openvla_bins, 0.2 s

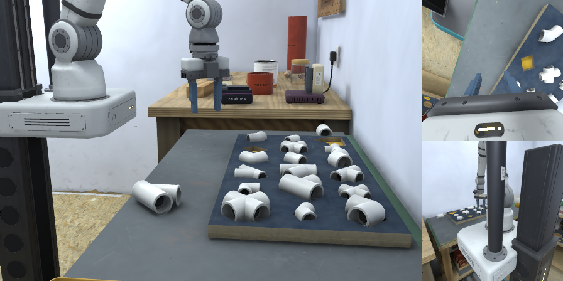R -13 -83 1134, 1 97 24, 91 -11 40, 51. Base. Camera 349, -1 -97 -24

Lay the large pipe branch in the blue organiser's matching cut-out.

120 136 110 129 182 141 210 128 128 128
